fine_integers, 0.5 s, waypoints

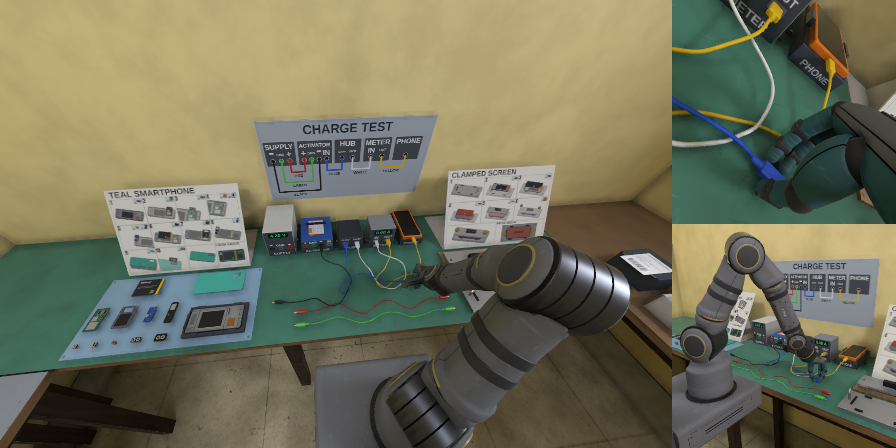R 403 -165 12, 0 0 -100, 95 -32 0, 14, tips 13 26 105, 20 53 106, 5 52 106. Base. Head -6 44. Camera 21 150 690, 72 -7 -70, -10 -99 0
40265,-16528,1246,25507,18330,-20,1434,1309,2575,10460,2004,5317,10571,508,5222,10553,0,0,0,-1009,7692

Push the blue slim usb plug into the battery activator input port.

40243,-16475,1137,25510,18353,-27,0,1315,3817,10122,1947,4377,10345,520,4393,10329,-14,23,-1,-1005,7691
